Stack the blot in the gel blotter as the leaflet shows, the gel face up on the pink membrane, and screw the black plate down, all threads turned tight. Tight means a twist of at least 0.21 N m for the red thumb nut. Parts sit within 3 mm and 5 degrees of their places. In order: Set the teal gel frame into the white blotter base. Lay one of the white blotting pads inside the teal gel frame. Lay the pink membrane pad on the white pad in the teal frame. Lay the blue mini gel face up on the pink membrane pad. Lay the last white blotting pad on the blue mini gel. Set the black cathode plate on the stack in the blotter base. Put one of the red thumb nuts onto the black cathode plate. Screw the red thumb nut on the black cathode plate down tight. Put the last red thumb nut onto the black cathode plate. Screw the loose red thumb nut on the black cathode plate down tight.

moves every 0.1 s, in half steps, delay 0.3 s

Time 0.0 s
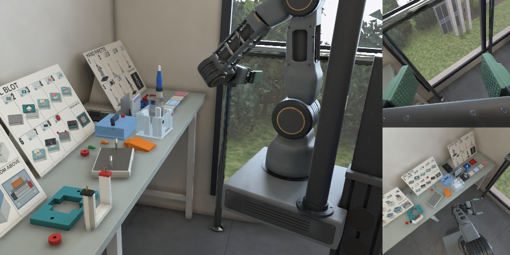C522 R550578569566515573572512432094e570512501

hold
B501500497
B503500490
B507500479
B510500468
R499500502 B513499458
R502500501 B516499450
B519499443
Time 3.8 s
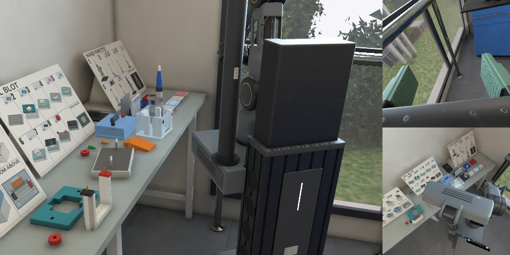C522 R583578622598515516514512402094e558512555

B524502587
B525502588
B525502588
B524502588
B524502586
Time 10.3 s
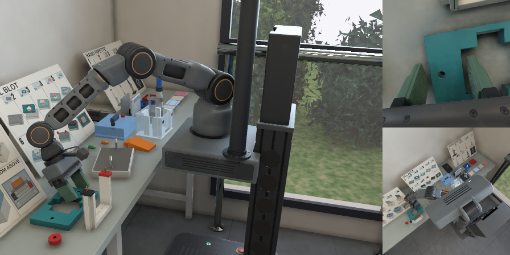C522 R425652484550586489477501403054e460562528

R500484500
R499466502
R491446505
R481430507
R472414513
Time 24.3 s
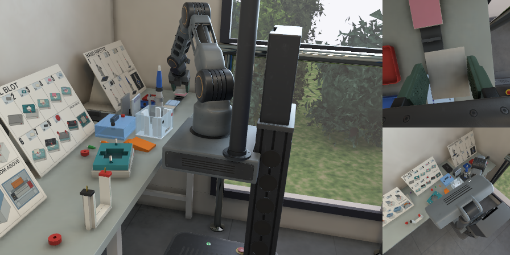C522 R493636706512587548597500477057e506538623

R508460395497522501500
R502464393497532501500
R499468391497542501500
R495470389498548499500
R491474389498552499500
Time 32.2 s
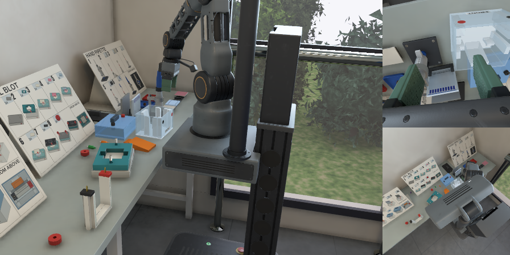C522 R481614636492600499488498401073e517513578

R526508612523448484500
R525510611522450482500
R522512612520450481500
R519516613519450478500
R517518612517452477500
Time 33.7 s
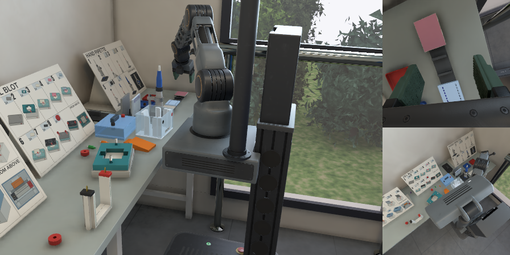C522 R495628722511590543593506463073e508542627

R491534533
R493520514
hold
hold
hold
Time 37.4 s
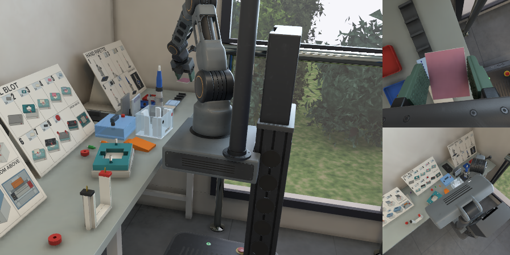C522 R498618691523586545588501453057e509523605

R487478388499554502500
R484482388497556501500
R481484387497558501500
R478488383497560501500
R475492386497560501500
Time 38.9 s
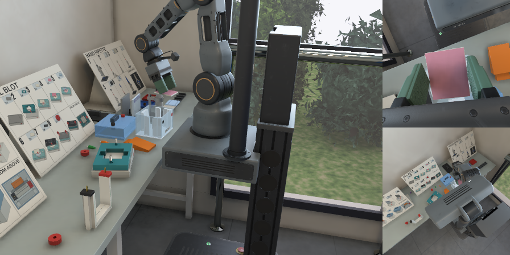C522 R480608601543587477452501413057e514512573

R443524402497554501500
R440528403495552502500
R437532404496550503500
R438534406497546501500
R437536408497542501500
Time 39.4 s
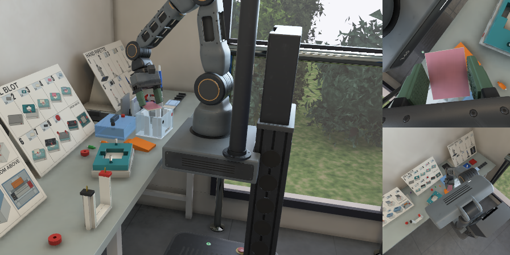C522 R466613573526587458414501448057e512513571

R437540410497538501500
R438544415497534501500
R443550424499522502500
R450554437
R470550461
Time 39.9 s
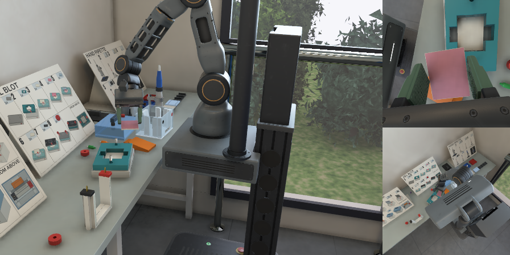C522 R448625546506587451401501489057e498516568

R487542485
R496524498
R498508499
hold
hold
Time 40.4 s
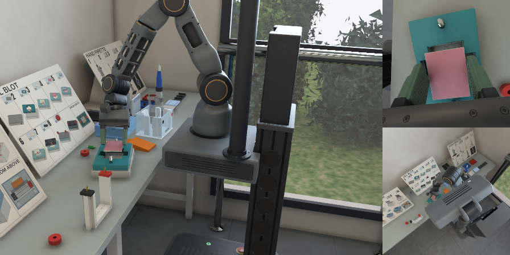C522 R440637535503587451400500496057e484522564

R499502493498500499500
R501506485
R502512487497498501500
R500516496
R500518500
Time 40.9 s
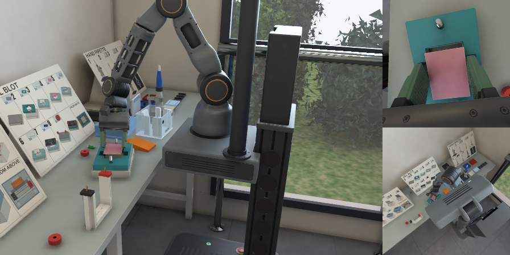C522 R440638534502586450400500496057e484522564

R500518500
R500516500
R498514499
R500508500
R500502500
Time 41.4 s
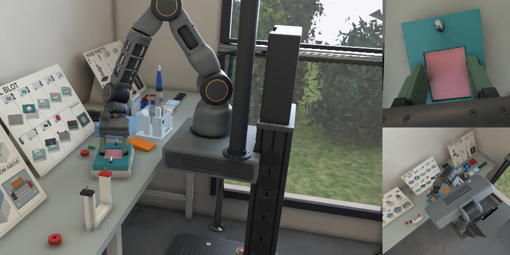C522 R440642533502586449400500495057e480524563

hold
hold
R500500500500500500509
hold
hold
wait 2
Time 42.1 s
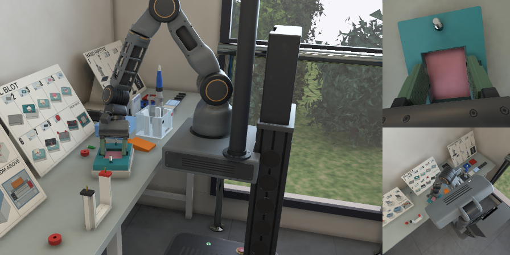C522 R440644532502586449400500495057e479525563

hold
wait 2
R500484500
R500468504500500500507
R504456520
R508450539
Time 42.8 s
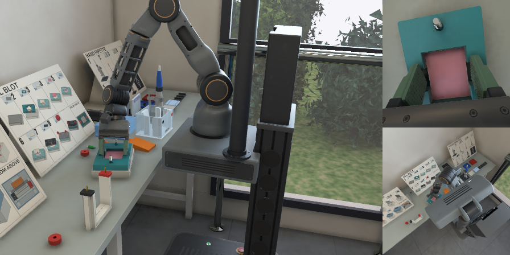C522 R440643532502586449400500495066e480525563

R521448563505490504500
R535450581508480511500
R543454587511472514500
R547460591515466516500
R551466593516460517500
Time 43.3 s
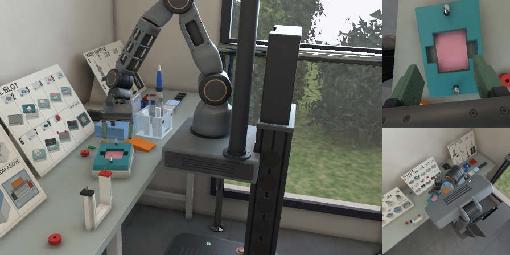C522 R443631543502587451401497490073e490519567

R553470594518456518500
R553474594519454516500
R552476596519452516500
R552480596522450515500
R553482598523446513500
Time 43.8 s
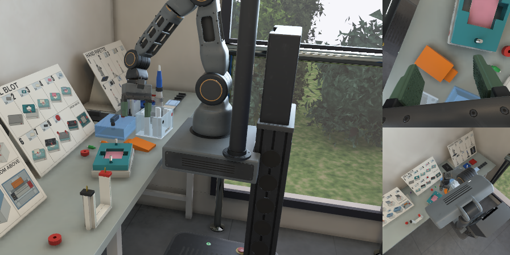C522 R456620568502593463412485456073e510513570

R550484599523442511500
R547486602524442509500
R547490602523440507500
R546492604522440504500
R543494605521440501500
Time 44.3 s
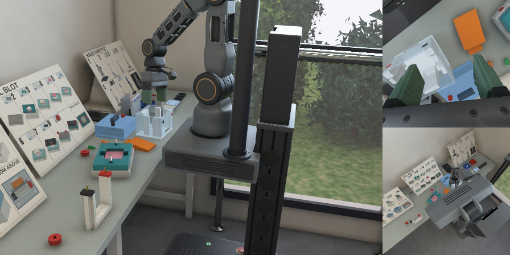C522 R470615594502598483446487417073e523512566

R540496606523438498500
R537500608523436493500
R534504609522438491500
R531508612521438488500
R527510610519440487500
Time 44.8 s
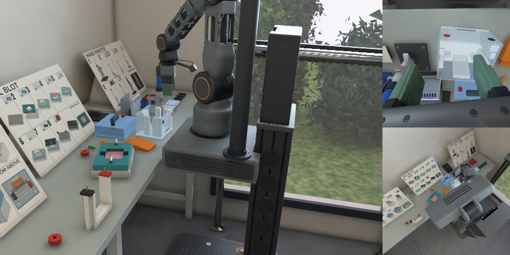C522 R482613622503600503499503400073e523512566

R523514610517442484500
R516518610518444482500
R509522611517446479500
R505526611515448478500
R497532609514450480500
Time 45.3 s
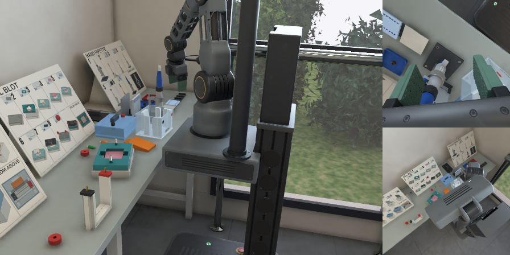C522 R490617655507597524557516419073e515514583

R491538607514454480500
R483542601514458480500
R476548597512460479500
R469554587511464481500
R467554573510470485500
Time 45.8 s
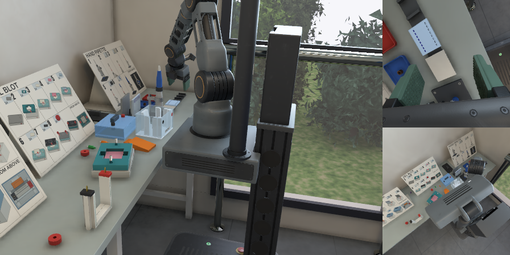C522 R490625680511592538586511450073e509520600

R474546550507478490500
R483536527503486493500
R490522511
hold
hold
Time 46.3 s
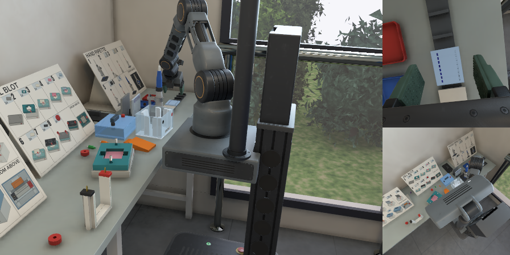C522 R483639700512587548597500476073e501535619

hold
R500516500
R501532498500502500500
R501538498
R498534499
R500528500
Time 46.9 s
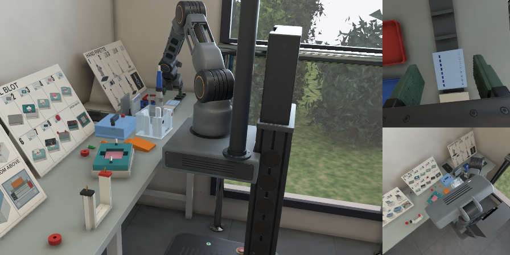C522 R482642700512587548597500477073e500538621

R500520500
R501510498
hold
R500500500
R500500500500500500481
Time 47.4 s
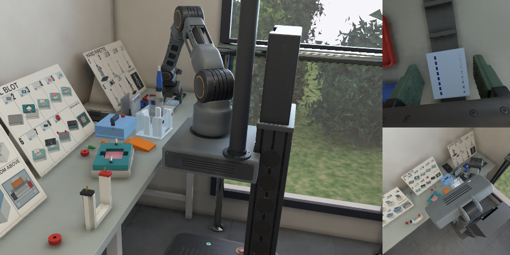C522 R483649700512587548597500476073e499541624

hold
hold
hold
hold
hold
hold
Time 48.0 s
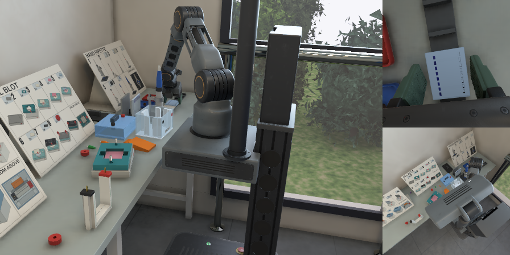C522 R483650699512587548597500476061e499541624

hold
R501484498
R505466494
R520448476
R535438459
R542432440500502500500
R539432428499504502500
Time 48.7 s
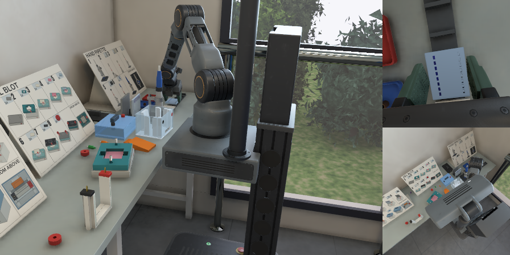C522 R483646699512587548597500476056e500539622

R532434418498516504500
R527440411496532503500
R517448404496540505500
R508456400496544505500
R500462394496550505500
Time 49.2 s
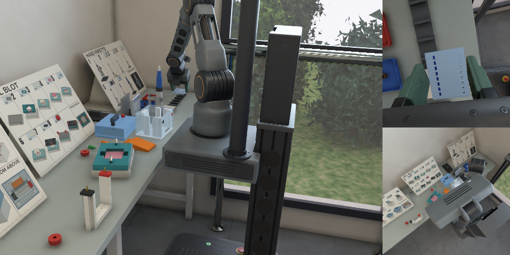C522 R493626680515587547595502468056e509520599

R492468392494554504500
R485474391494556504500
R477480390494558504500
R472488391494560504500
R467492391495564502500
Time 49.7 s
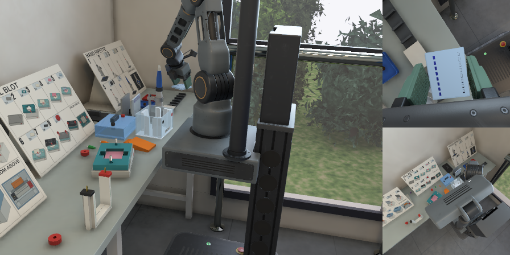C522 R494616655528589536575503434056e513514583

R462496389495566502500
R459498390495566502500
R457502391496568500500
R451506393496568500500
R449508394495566502500
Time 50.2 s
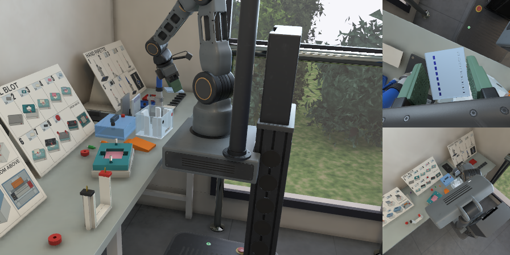C522 R486612626540591513528502404056e515512574

R449510394495568502500
R448512395495568502500
R445512396493566501500
R443514396494566499500
R443518397494564499500
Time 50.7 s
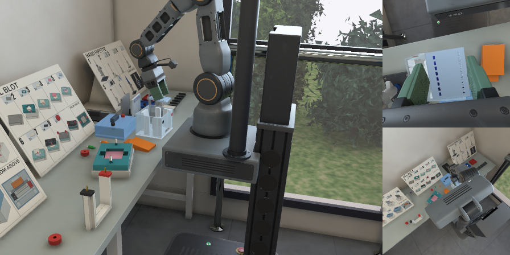C522 R474613597539591486467500406056e512513573

R443520397494562499500
R443520402494558499500
R443522402494554499500
R443526402495552497500
R444530403495550497500
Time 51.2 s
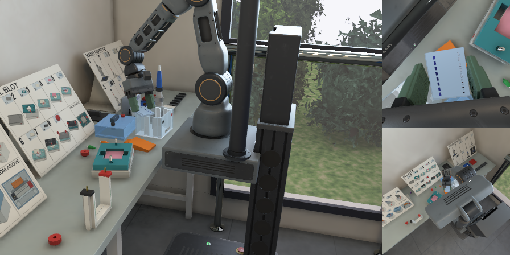C522 R459618569525590463420498440056e507514572

R446536408493544497500
R455548419495536497500
R463558434496528498500
R478552463496516498500
R493542488
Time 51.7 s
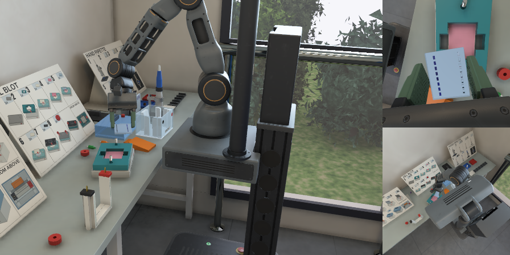C522 R444627541507587452401499485056e493518566

R498524499
R500508500
hold
hold
R501506494
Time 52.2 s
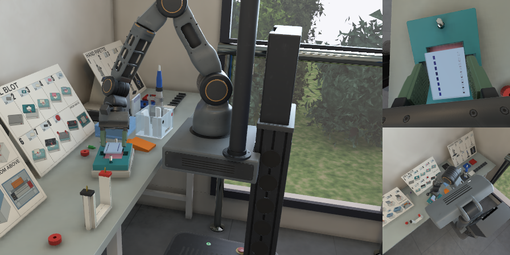C522 R440637535503587450400500495056e484522564

R502512487
R501516489
R500518496497500501500
R500520500
R500516500500500500500
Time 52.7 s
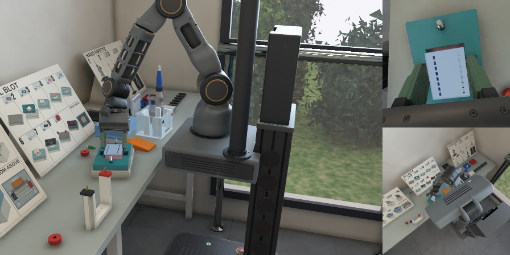C522 R440639533503587450400500495056e483522563

R500508500
hold
hold
R500500500500500500510
hold
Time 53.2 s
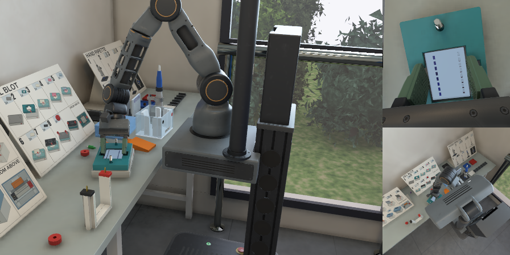C522 R440643533503586449400500495056e480525563

hold
hold
hold
hold
hold
hold
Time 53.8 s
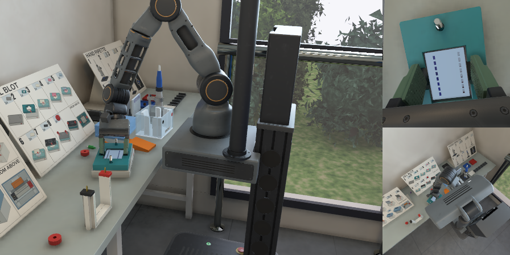C522 R440643533503586449400500495066e480525563

R500484500
R500466504500500500507
R507454523
R511448547
R517444570
R520442587
R521444594503502499500
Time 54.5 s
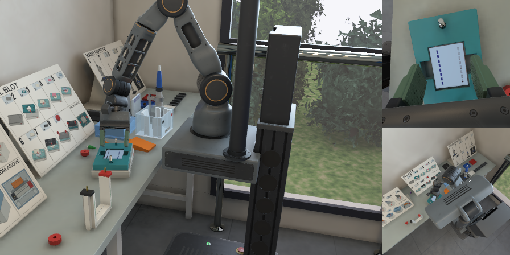C522 R441634538502586449400500495066e488520566

R520446598507504499500
R520450598510504498500
R521452601515504496500
R519454604520504496500
R520454607524506496500
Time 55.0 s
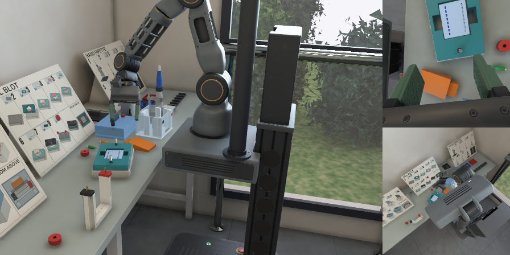C522 R446620560501587451400500497073e502515571

R519456609529506496500
R522460608531506495500
R521462610529506494500
R521464610526506497500
R520468611521506499500
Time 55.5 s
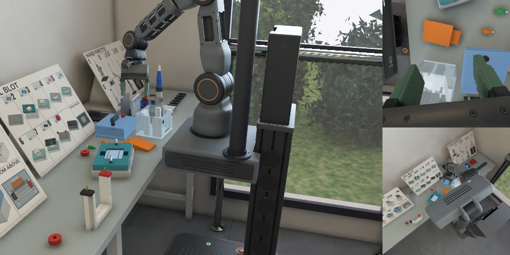C522 R451607588502595470400503502073e513512571

R523472610513506500500
R524478609502506501500
R523482610494508504500
R524490609487508505500
R526498608480506504500
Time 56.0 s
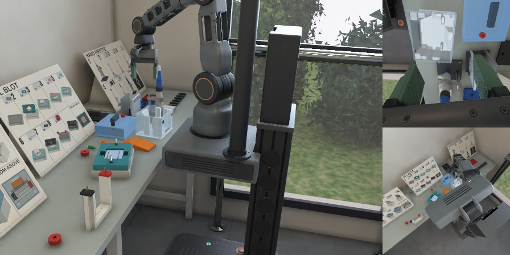C522 R458598621502599486401503510073e514513575

R528510604475506506500
R529520602472508507500
R530534596475506506500
R532548591478506505500
R530564581480506504500
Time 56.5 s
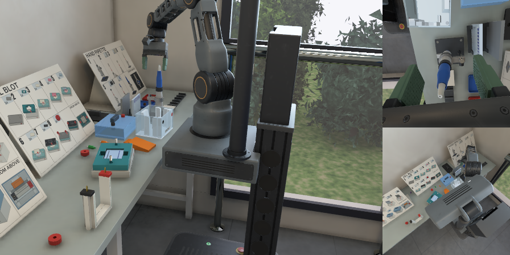C522 R465599649495594466401500517073e506519597

R530576572486506502500
R526590557492504503500
R523598544496504503500
R518602531
R512598521
